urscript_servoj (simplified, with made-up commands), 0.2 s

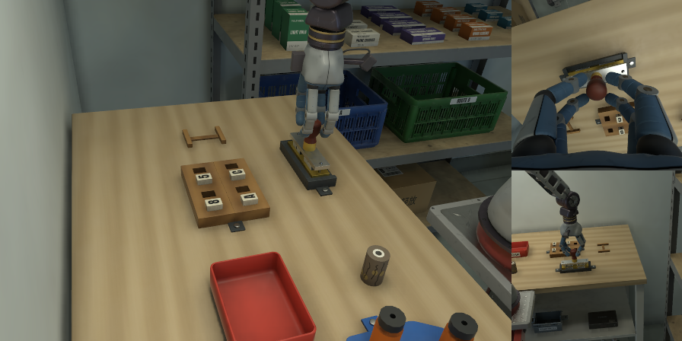R joints 50 13 129 0 38 -128, 559 -304 895, 0 0 -100, 22 98 0, 26, tips 19 -21 147, 18 21 147, -18 21 147, -18 -20 147. Torso joints 333. Base. Camera 913 366 1299, -29 -77 -57, -95 31 6
servoj([0.8796, 0.2214, 2.2555, 0.0038, 0.6645, -2.2312])
rq_move(203)
set_thumb([0.019, -0.021, 0.147])
set_index([0.018, 0.021, 0.147])
set_middle([-0.018, 0.021, 0.147])
set_ring([-0.018, -0.020, 0.147])
set_torso([0.333])
set_base([0.000, 0.000, 0.0000])

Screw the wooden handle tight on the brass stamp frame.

servoj([0.8789, 0.2229, 2.2530, 0.0038, 0.6653, -2.2132])
rq_move(218)
set_thumb([0.019, -0.016, 0.147])
set_index([0.018, 0.016, 0.147])
set_middle([-0.018, 0.016, 0.147])
set_ring([-0.018, -0.015, 0.147])
